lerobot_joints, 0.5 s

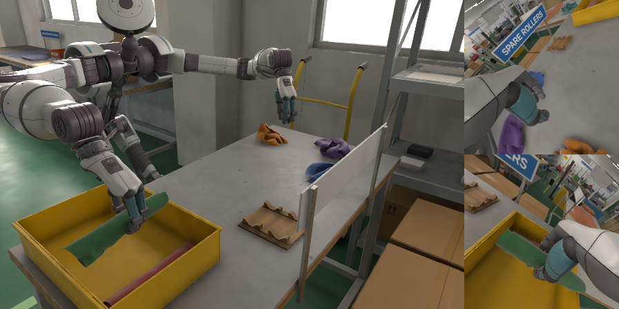R joints 128 59 -98 61 92 -53 4, 919 -601 990, 0 0 -100, 100 -2 0, 34, tips 21 25 154, 31 79 155, 6 80 155. L joints 108 49 -63 92 79 -70 4, 847 227 1013, 0 0 -100, -82 57 0, 30, tips 21 -33 153, 29 -83 155, 6 -83 155. Torso joints 377. Base. Camera 1516 -961 1465, -56 71 -42, 78 62 1
{"right_j1.pos": 128.4, "right_j2.pos": 58.7, "right_j3.pos": -97.6, "right_j4.pos": 61.2, "right_j5.pos": 91.5, "right_j6.pos": -53.5, "right_j7.pos": 4.0, "right_grip.pos": 29, "right_thumb_x.pos": 21.0, "right_thumb_y.pos": 25.3, "right_thumb_z.pos": 153.6, "right_index_x.pos": 31.0, "right_index_y.pos": 79.2, "right_index_z.pos": 154.9, "right_middle_x.pos": 6.2, "right_middle_y.pos": 80.5, "right_middle_z.pos": 155.4, "left_j1.pos": 108.0, "left_j2.pos": 49.3, "left_j3.pos": -63.4, "left_j4.pos": 92.0, "left_j5.pos": 78.7, "left_j6.pos": -69.7, "left_j7.pos": 4.4, "left_grip.pos": 25, "left_thumb_x.pos": 21.5, "left_thumb_y.pos": -32.8, "left_thumb_z.pos": 153.2, "left_index_x.pos": 29.4, "left_index_y.pos": -83.1, "left_index_z.pos": 154.8, "left_middle_x.pos": 5.8, "left_middle_y.pos": -83.4, "left_middle_z.pos": 154.7, "t1.pos": 376.9, "forward.pos": 0.0, "left.pos": 0.0, "turn_left.pos": 0.0}

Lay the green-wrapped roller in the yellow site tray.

{"right_j1.pos": 128.0, "right_j2.pos": 58.7, "right_j3.pos": -97.6, "right_j4.pos": 61.4, "right_j5.pos": 91.2, "right_j6.pos": -53.2, "right_j7.pos": 4.2, "right_grip.pos": 16, "right_thumb_x.pos": 23.6, "right_thumb_y.pos": 58.7, "right_thumb_z.pos": 144.6, "right_index_x.pos": 29.7, "right_index_y.pos": 58.5, "right_index_z.pos": 147.8, "right_middle_x.pos": 6.5, "right_middle_y.pos": 69.0, "right_middle_z.pos": 151.0, "left_j1.pos": 108.0, "left_j2.pos": 49.4, "left_j3.pos": -63.4, "left_j4.pos": 92.0, "left_j5.pos": 78.7, "left_j6.pos": -69.7, "left_j7.pos": 4.4, "left_grip.pos": 26, "left_thumb_x.pos": 21.5, "left_thumb_y.pos": -33.0, "left_thumb_z.pos": 153.2, "left_index_x.pos": 29.4, "left_index_y.pos": -83.1, "left_index_z.pos": 154.8, "left_middle_x.pos": 5.8, "left_middle_y.pos": -83.3, "left_middle_z.pos": 154.9, "t1.pos": 377.0, "forward.pos": -0.1, "left.pos": -0.1, "turn_left.pos": 0.0}
